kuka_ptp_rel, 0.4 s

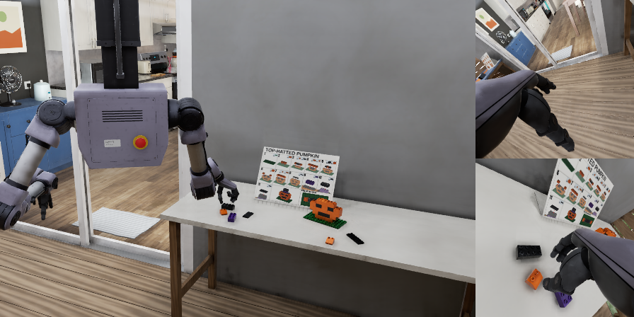R joints 14 11 71 -25 -74 77, 496 -461 75, 0 0 -100, 27 -96 0, 44, tips 15 17 125, 23 76 126, 5 76 126, -11 40 66, -27 37 60. L joints -31 28 129 12 -59 21, 331 351 148, 0 0 -100, -100 0 0, 96, tips 15 12 123, 26 -105 124, 5 -106 125, -16 -106 122, -40 -102 103. Torso joints 528. Base. Camera -1489 -52 929, 93 -22 -30, -22 -98 2

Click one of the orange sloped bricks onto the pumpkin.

R: PTP_REL {A1 4.04, A2 -2.83, A3 -7.58, A4 -3.87, A5 -1.90, A6 8.09}
L: PTP_REL {A1 0.03, A2 0.15, A3 -0.03, A4 0.05, A5 0.03, A6 0.10}
